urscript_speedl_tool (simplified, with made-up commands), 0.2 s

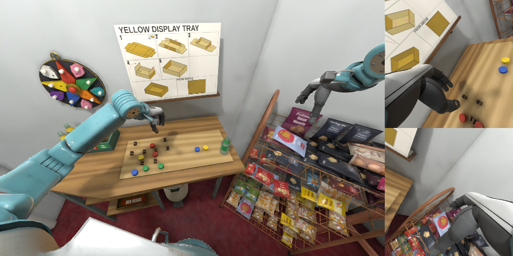R 382 257 354, 0 100 0, 26 0 96, 96, tips 15 -12 123, 21 106 124, 4 106 125. L -155 413 431, 0 100 3, -26 3 -96, 34, tips 15 -22 124, 22 -72 125, 4 -72 125. Base. Camera 595, 0 70 72, 100 0 0

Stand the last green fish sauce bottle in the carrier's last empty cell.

right: speedl(in_tool([0.000, 0.000, 0.000, 0.00, 0.00, 0.00]), a=5)
right: rq_move(0)
right: set_thumb([0.000, 0.000, 0.000])
right: set_index([0.000, 0.000, 0.000])
right: set_middle([0.000, 0.000, 0.000])
left: speedl(in_tool([0.232, -0.034, -0.001, 0.01, 0.01, 0.25]), a=5)
left: rq_move(162)
left: set_thumb([0.000, 0.000, 0.000])
left: set_index([0.000, 0.000, 0.000])
left: set_middle([0.000, 0.000, 0.000])
set_base([0.000, 0.000, 0.00])
